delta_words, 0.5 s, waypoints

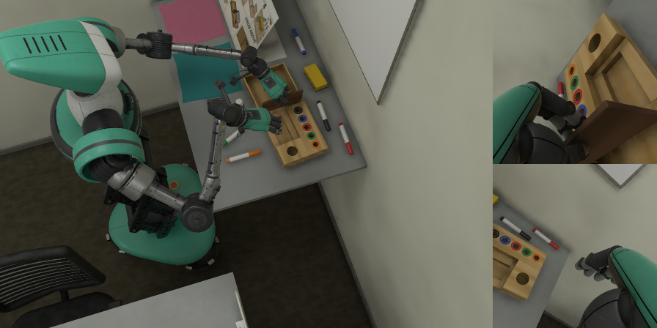R -20 1395 732, 0 100 0, 96 0 28, 96, tips 15 -12 123, 21 106 124, 4 106 125, -13 107 122, -28 104 102. L 67 1656 994, 40 91 13, -48 9 88, 2, tips 14 -36 124, 28 -51 125, 5 -55 125, -10 -42 57, -20 -38 53. Base. Camera 1761, -4 92 40, 100 4 0

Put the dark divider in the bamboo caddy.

R right 0 L down 3 close 2t505467484i492514493m499516492r500500499l501500500
